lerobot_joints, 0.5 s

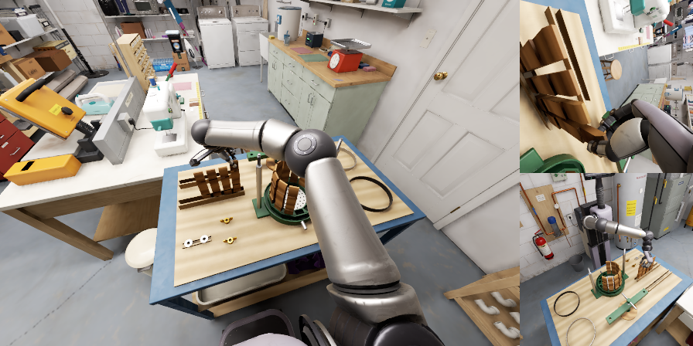R joints 111 9 58 65 -92 -76 42, 612 -58 1043, -21 -46 -86, 97 1 -24, 5, tips 14 19 106, 18 37 99, 4 36 96, -8 34 56. Torso joints 827. Base. Head -16 47. Camera 128 -23 1499, 65 -18 -73, -27 -96 0
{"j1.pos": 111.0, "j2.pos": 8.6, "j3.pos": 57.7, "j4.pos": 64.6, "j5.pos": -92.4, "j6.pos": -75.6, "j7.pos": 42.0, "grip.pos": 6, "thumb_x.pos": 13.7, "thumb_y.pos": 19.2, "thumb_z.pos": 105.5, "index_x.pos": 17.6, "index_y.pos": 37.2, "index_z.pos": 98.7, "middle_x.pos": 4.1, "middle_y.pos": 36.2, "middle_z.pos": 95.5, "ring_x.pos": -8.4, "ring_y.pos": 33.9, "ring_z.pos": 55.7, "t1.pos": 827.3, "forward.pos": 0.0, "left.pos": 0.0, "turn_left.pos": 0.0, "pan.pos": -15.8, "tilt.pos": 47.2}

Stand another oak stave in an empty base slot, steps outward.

{"j1.pos": 121.7, "j2.pos": 22.4, "j3.pos": 63.8, "j4.pos": 77.6, "j5.pos": -90.7, "j6.pos": -72.0, "j7.pos": 15.2, "grip.pos": 0, "thumb_x.pos": 13.6, "thumb_y.pos": 30.8, "thumb_z.pos": 103.4, "index_x.pos": 17.0, "index_y.pos": 33.8, "index_z.pos": 96.6, "middle_x.pos": 4.0, "middle_y.pos": 34.6, "middle_z.pos": 95.6, "ring_x.pos": -8.4, "ring_y.pos": 34.6, "ring_z.pos": 55.4, "t1.pos": 827.6, "forward.pos": 0.1, "left.pos": 0.2, "turn_left.pos": 0.0, "pan.pos": -15.8, "tilt.pos": 47.2}
